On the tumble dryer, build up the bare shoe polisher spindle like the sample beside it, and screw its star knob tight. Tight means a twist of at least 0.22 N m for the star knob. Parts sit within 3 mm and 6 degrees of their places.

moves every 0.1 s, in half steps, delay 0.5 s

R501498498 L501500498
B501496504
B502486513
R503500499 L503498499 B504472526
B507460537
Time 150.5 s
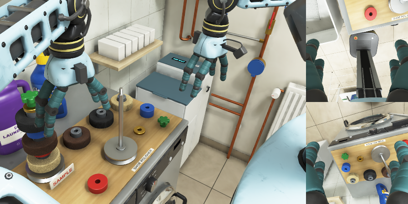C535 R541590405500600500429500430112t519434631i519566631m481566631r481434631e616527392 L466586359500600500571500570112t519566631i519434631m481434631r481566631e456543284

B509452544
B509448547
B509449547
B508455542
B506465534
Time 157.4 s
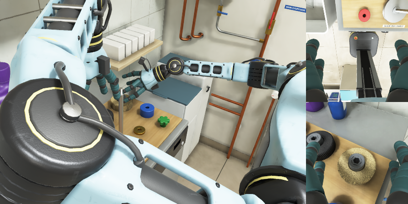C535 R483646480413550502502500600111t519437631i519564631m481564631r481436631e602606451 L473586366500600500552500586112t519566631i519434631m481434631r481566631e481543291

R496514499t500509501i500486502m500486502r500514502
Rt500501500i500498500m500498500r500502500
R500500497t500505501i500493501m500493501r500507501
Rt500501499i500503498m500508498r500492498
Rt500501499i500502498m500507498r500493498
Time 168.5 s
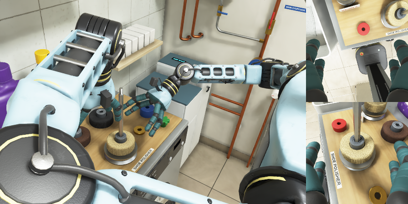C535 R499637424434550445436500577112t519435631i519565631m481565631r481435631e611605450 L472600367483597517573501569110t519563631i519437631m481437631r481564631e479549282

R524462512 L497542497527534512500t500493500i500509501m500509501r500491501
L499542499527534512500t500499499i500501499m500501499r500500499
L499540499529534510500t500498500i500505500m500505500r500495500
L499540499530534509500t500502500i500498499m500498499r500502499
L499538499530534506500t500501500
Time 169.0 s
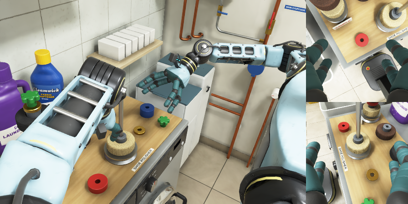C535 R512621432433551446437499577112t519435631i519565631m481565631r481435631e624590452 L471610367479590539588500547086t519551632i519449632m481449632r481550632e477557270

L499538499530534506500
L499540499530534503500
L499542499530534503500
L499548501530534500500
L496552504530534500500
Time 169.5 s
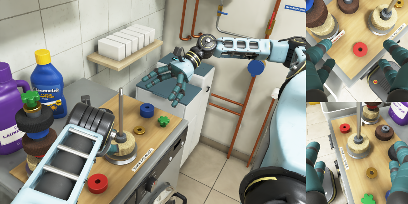C535 R514617434433550445437500578112t519435631i519565631m481565631r481435631e627586452 L471619368485578561597500523079t519548631i519453632m481453632r481547631e479566259

L496566510528532499500
L496576516525528499500
L501574517520520499500
L503562517514512500500
L505538510
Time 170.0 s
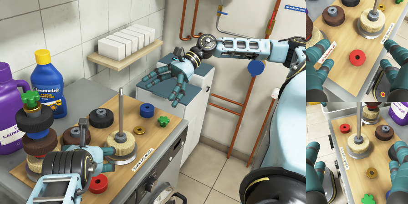C535 R514617433433550445437500577112t519435631i519565631m481565631r481435631e627586452 L471628369502563578600499498082t519549631i519451631m481451631r481549631e482575252

L504518504
hold
hold
hold
hold
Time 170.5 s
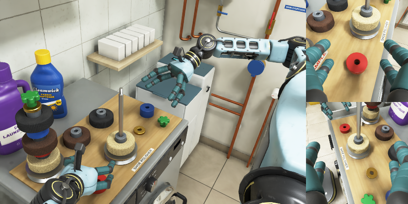C535 R514617434433550445437500578112t519435631i519565631m481565631r481435631e627586452 L470643372517550585598500481082t519549631i519451631m481451631r481549631e481588255

hold
R503498500
L503496497
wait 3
L503518506
L503538514t500496500i500505500m500505500r500495500
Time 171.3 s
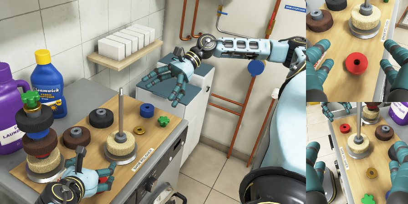C535 R514617434433550445437500577112t519435631i519565631m481565631r481435631e627586452 L471644373517550585598500481082t519549631i519451631m481451631r481549631e481590256

R501500499 L505554518
L505558521t500496500i500505500m500505500r500495500
L505556518t500499500i500501500m500501500r500499500
L506548517t500496500i500506500m500506500r500494500e502540527
L505538513t500497500i500502500m500502500r500498500e505534518
L503528508t500495500i500508500m500508500r500492500e506530514
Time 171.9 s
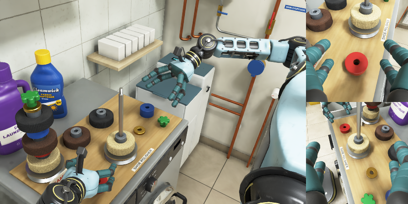C535 R514617434433550445437500578112t519435631i519565631m481565631r481435631e627586452 L471646374517550585598500481081t519548631i519452631m481452631r481548631e480592257

Lt500499500i500499500m500499500r500501500
L503506500i500499500m500499500r500501500
hold
Lt500495500i500505500m500505500r500495500
Lt500495500i500505500m500505500r500495500
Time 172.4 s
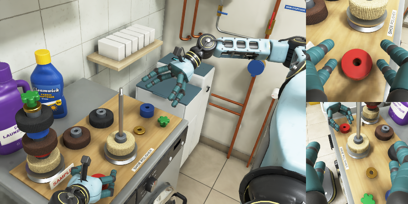C535 R514617434433550445437500578112t519435631i519565631m481565631r481435631e627586452 L472657378517550585598500480069t519543631i519458631m481458631r481542631e480600263

hold
Lt500495500i500505500m500505500r500495500
Lt500495500i500505500m500505500r500495500
Lt500499500i500502500m500502500r500498500
Lt500496499i500507499m500507499r500493499
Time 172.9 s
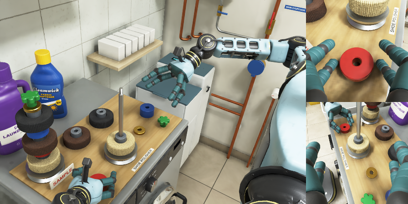C535 R514617434433550445437500578112t519435631i519565631m481565631r481435631e627586452 L472660379517550585598500481066t519541631i519459631m481459631r481541631e481602264

Lt500492499i500513498m500514498r500486498
Lt500488497i500518496m500520496r500480496
Lt500501500i500498500m500502500r500498500
Lm500502500r500498500
hold
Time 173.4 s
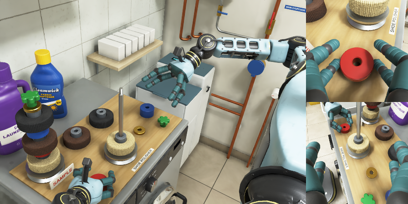C535 R514617434433550445437500577112t519435631i519565631m481565631r481435631e627586452 L472660379517550585598500481052t519533631i519466631m481465631r481535631e481602264

Lt500503501m500504500r500496500
hold
Lm500505500r500495500
hold
Lm500506500
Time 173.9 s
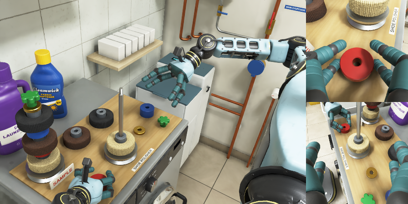C535 R514617434433550445437500577112t519435631i519565631m481565631r481435631e627586452 L472660379517550585598500481039t519529630i519474630m481465631r481534631e481602264

L501488499m500506499r500494499
L501468499m500507499
L501438501r500493499
L502408504m500507499
L503386508r500492499
L508374512500498500500m500508499
L508370518r500491499
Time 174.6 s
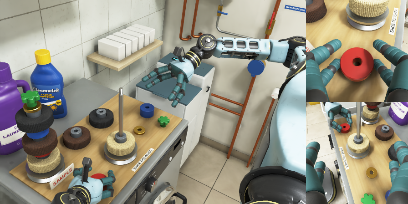C535 R514617434433550445437500577112t519435631i519565631m481565631r481435631e627586452 L472659379517550585598500481048t519532631i519468631m481466632r481534631e481601264

L511370527500496500500e486428509
L514374535500496500500m500509499
L516376542500494500500r500490499
L519380550500494500500m500510498r500490498
L522382556500492500500
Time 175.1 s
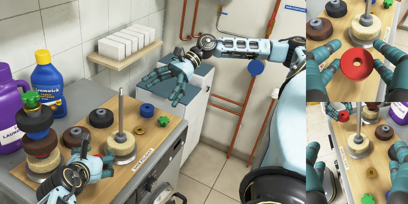C535 R514617434433550445437500577112t519435631i519565631m481565631r481435631e627586452 L472638380516550585598500482048t519532631i519468631m481466631r481534631e478591261

L523386563503492500500r500489498
L526390568503490500500e495426564
L532408574503490500500m500511498e498428575
L538434582500488500500r500488498
L541466576500488500500
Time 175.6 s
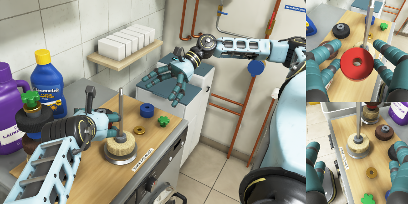C535 R514617434433550445437500577112t519435631i519565631m481565631r481435631e627586452 L475611389513551585599500485048t519532631i519468631m481466631r481534631e476576265

L538494565500488500500m500512498
L527508542
L515510519503494500500r500487498
Lm500513498
hold
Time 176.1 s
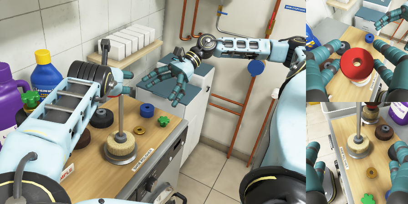C535 R514617434433550445437500578112t519435631i519565631m481565631r481435631e627586452 L481592405506550586600500493048t519532631i519468631m481466631r481534631e474561279

L501500496500500500500r500486498
Lm500514498
hold
Lr500485498
Lm500515498
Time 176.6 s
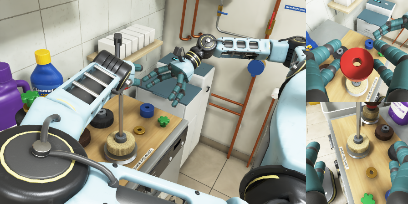C535 R514617434433550445437500577112t519435631i519565631m481565631r481435631e627586452 L485593413502550587600500498048t519532631i519468631m481466631r481534631e475556289

hold
hold
L500500494
Lm500516497r500484497
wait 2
Lm500517497r500483497
hold
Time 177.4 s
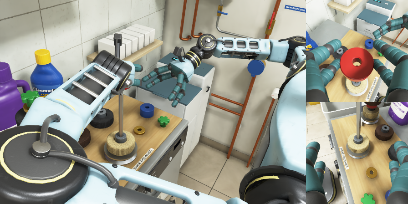C535 R514617434433550445437500577112t519435631i519565631m481565631r481435631e627586452 L485593413502550587600500498048t519532631i519468631m481466631r481534631e475556289

hold
L503502497
L503506497m500518496r500482496
L503512497
L503516497
L503520497
L503520497m500519496
L500520497r500481496
L500520497
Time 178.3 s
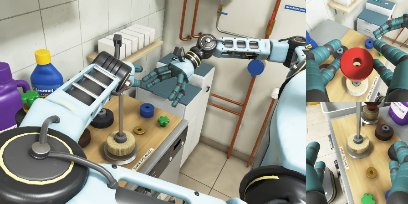C535 R514617434433550445437500577112t519435631i519565631m481565631r481435631e627586452 L485593413502550587600500498048t519532631i519468631m481466631r481533631e475556289

L501520496
L503520497
Lm500520496r500480496
Lr500480495
hold
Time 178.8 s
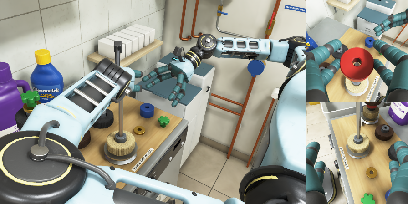C535 R514617434433550445437500577112t519435631i519565631m481565631r481435631e627586452 L485598413502550587600500498048t519532631i519468631m481467631r481533631e475558290

L501500496m500520495
Lm500521495r500480495
hold
L500502497r500479495
L500522497
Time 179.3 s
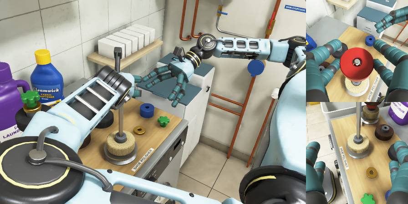C535 R514617434433550445437500577112t519435631i519565631m481565631r481435631e627585452 L485601413502550587600500498048t519532631i519468631m481467631r481533631e474560290

L501548496m500522495e495526509
L501578496e492546512
L501598496
L501610496r500478495
L501610496
L501602496
L503592497m500523494r500478494
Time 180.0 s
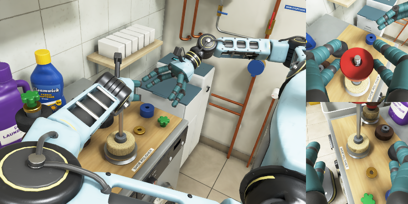C535 R514617434433550445437500578112t519435631i519565631m481565631r481435631e627586452 L485606413502550587600500498048t519532631i519468631m481467631r481533631e474562291

L503576497r500477494
L503558497
L501538496
L501524496m500524494
L500512497
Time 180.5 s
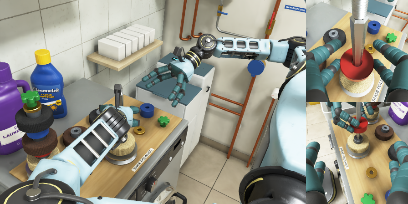C535 R514617434433550445437500578112t519435631i519565631m481565631r481435631e627586452 L485629413502550587600500498048t519532631i519468631m481467631r481533631e472579292

hold
Lr500476494
Lm500525494
hold
hold
